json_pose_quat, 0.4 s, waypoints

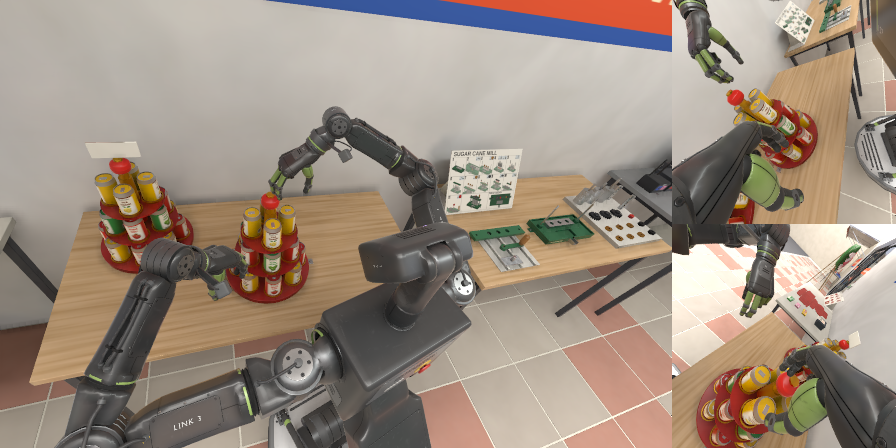R 456 35 395, 1 1 -100, 9 100 1, 64, tips 15 7 124, 24 86 126, 6 86 126, -10 40 66, -22 39 60. L 303 269 301, -1 0 -100, -50 87 0, 63, tips 15 -7 125, 24 -85 125, 7 -86 125, -10 -41 66, -21 -39 60. Base. Camera -124 351 972, 53 -46 -71, -50 -85 17
{"right": {"position": [0.456, 0.035, 0.395], "rotation": [0.005, 0.044, 0.999, 0.006], "gripper": 0.064, "thumb": [0.015, 0.007, 0.124], "index": [0.024, 0.086, 0.126], "middle": [0.006, 0.086, 0.126], "ring": [-0.010, 0.040, 0.066], "little": [-0.022, 0.039, 0.060]}, "left": {"position": [0.303, 0.269, 0.301], "rotation": [0.003, 0.257, -0.966, 0.000], "gripper": 0.063, "thumb": [0.015, -0.007, 0.125], "index": [0.024, -0.085, 0.125], "middle": [0.007, -0.086, 0.125], "ring": [-0.010, -0.041, 0.066], "little": [-0.021, -0.039, 0.060]}, "base": [0.000, 0.000, 0.000]}

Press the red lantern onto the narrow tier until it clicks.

{"right": {"position": [0.352, -0.079, 0.345], "rotation": [0.002, 0.044, 0.999, 0.006], "index": [0.024, 0.087, 0.126], "middle": [0.006, 0.087, 0.126], "little": [-0.021, 0.039, 0.059]}, "left": {"index": [0.024, -0.086, 0.125]}}
